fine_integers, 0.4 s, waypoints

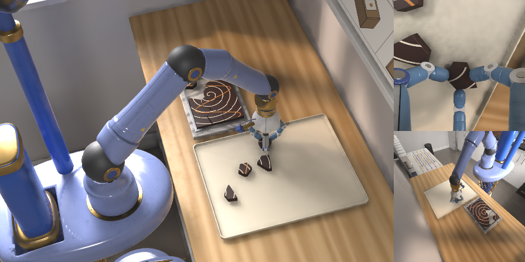R 558 121 864, 0 0 -100, 36 93 0, 32, tips 0 -25 132, 21 12 133, -20 12 132. Base. Camera 118 -1040 2428, 12 63 -77, 96 -28 -8
55831,12113,86366,5800,30867,50,3213,0,-2474,13236,2142,1210,13279,-1965,1164,13235,0,0,0

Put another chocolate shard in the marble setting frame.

54739,14002,89431,3441,31181,-45,1754,0,-1777,12938,1195,702,12773,-1109,612,12798,12,-6,0
